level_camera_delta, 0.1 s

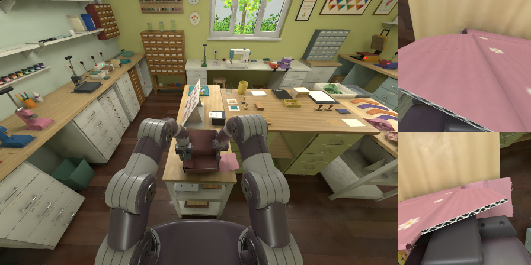R 124 696 540, 0 95 31, 100 0 -3, 0. L -84 700 487, 3 100 0, 100 -3 2, 41. Base. Camera 769, 0 70 72, 100 0 0

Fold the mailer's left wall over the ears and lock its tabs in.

R501502505500500500500 L498500502500500498497
